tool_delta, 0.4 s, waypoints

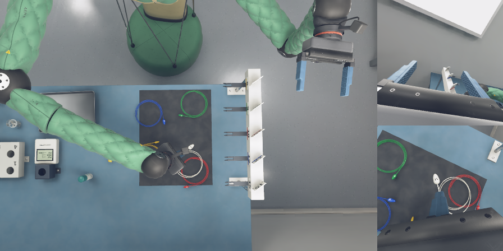R -23 1074 -44, 41 90 14, 60 -15 -79, 0. L 342 676 136, -9 7 -99, -99 -11 9, 110. Camera 1152, 0 100 6, 100 0 0

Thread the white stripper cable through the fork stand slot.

R500501496499503501500 L500500500500500500500
